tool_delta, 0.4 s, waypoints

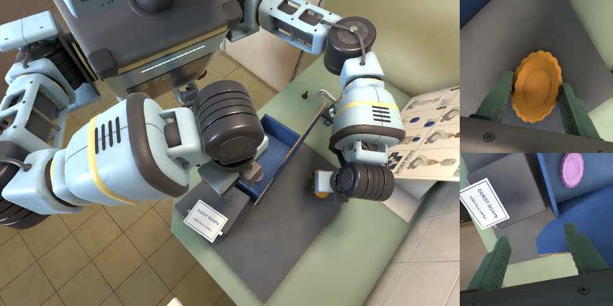R 29 442 155, 12 99 1, 68 -8 73, 62. L 274 626 211, 1 95 30, 100 0 -3, 51. Base. Camera 672, 3 90 43, 100 -3 0

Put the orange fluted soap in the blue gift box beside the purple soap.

R501500500 L578504363498486519490 B500500500
